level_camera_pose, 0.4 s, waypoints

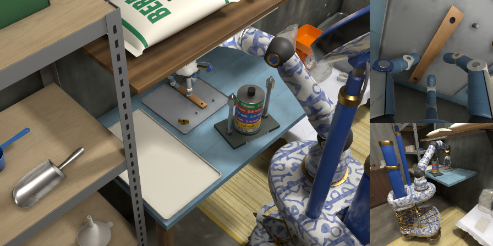R 0 1282 1345, 0 100 0, -72 0 -69, 49, tips 0 -33 146, 28 16 146, -28 16 146. Base. Camera 2091, 0 74 67, 100 0 0
R500821586500600500428500431049t500500500i500500500m500500500 B500500500

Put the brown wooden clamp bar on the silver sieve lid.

R501829586500600500428500431049
